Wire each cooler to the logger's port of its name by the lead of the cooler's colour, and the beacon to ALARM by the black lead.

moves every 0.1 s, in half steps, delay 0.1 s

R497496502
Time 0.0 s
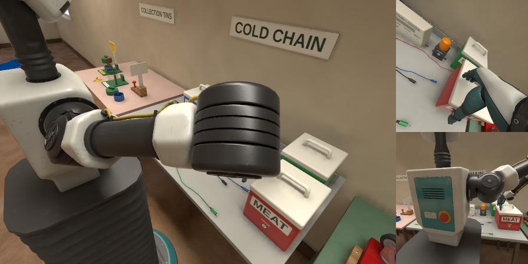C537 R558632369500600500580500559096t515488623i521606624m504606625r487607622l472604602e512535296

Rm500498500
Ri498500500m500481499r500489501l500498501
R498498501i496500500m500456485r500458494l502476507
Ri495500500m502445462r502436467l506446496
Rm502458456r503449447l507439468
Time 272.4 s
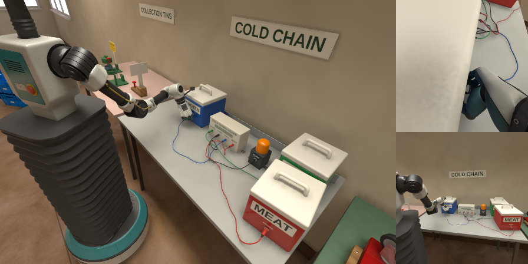C537 R494683534510590543547534418007t517531607i519560608m507545563r490543556l478542551e426631472

R470470475t500497500i499506500m500498507r500498507l501498506
R467470470i499501500m500500506r500500504l501499503
R467472470i500498500m500500505r500500503
R473480478t500501500r500500502l500500502
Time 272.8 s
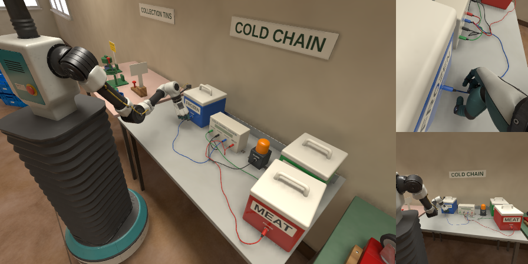C537 R488678529510590543547534418015t517525607i517569608m507543572r490541562l479540556e423636466

R483488488l500500503
R491494495r500500502l500500502
R496494498r500500502l500500502
hold
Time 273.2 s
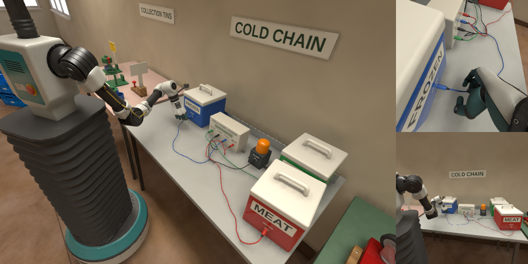C537 R485676527510590543547534418014t517526607i517568608m507543574r490541565l478540558e421638462

Rr500499501
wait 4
R500496500
hold
R500496500
hold
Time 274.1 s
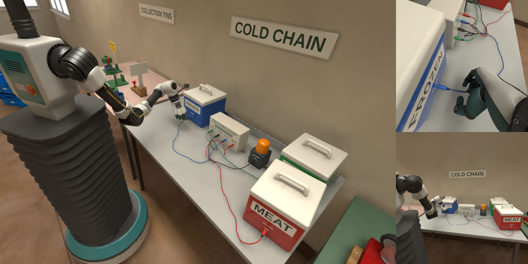C537 R485676527510590543547534418014t517526607i517568608m507543574r490540566l478540559e422638463

hold
R489470486498492494500t499494500i499506500
R481444472494484489500t498485506i498516509
R475440459489472483500t499481514i498525517
R476450453487462477500t500477516i499519515
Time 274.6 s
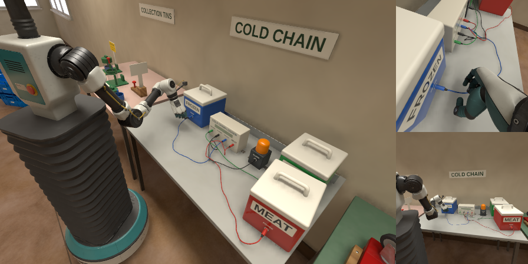C537 R483671524511590541552530420023t516521608i516574610m507543574r490540566l478540559e420639460

R478458449485456474500t500485511
R479460450485456474500i500504501
R481464456486460475500t499497501
R484470464488468479500t499499500i500502500
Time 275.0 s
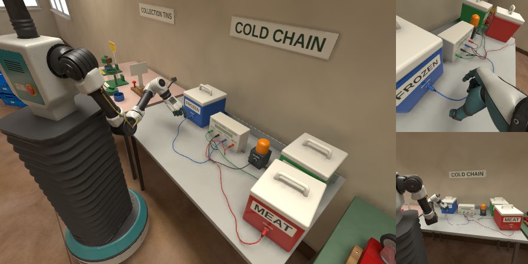C537 R479661514515592536577511438055t516499624i515594625m507543574r490540566l478540559e415644447

R491480479493482488500
hold
R498496501
R497498502500500500500
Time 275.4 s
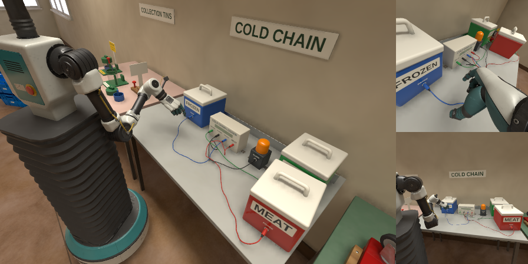C537 R477657508519592533587500450057t515498624i515596625m507543574r490540566l478540559e412645440

hold
R497498500
hold
hold
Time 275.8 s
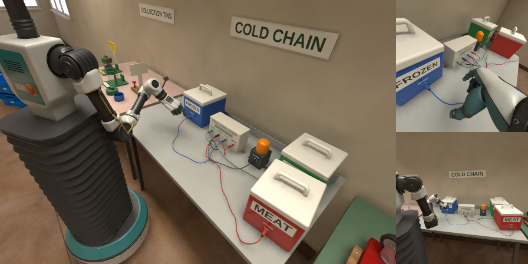C537 R477657508519592533587500450057t515498624i515596625m507543574r490540566l478540559e412645440

hold
hold
hold
hold
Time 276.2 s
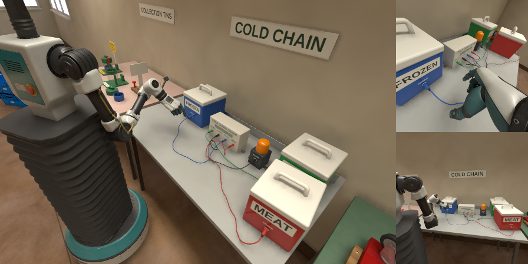C537 R477657508519592533587500450057t515498624i515596625m507543574r490540566l478540559e412645440

hold
hold
hold
hold
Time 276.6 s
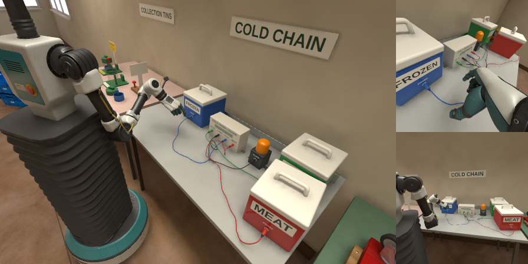C537 R477657508519592533587500450057t515498624i515596625m507543574r490540566l478540559e412645440

done
